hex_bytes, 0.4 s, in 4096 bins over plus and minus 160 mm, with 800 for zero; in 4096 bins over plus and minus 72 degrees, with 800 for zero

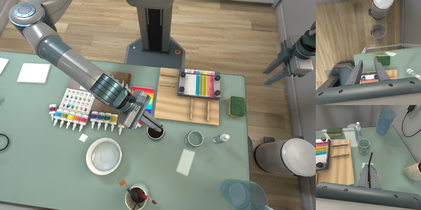R -5 634 120, 56 78 -28, -45 0 -89, 5. L 439 593 317, 0 100 0, -8 0 -100, 40. Base. Camera 770, -1 95 32, 100 1 0

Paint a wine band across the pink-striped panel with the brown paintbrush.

8418FC7C1800800800FFD800800800800800800AFF800800800
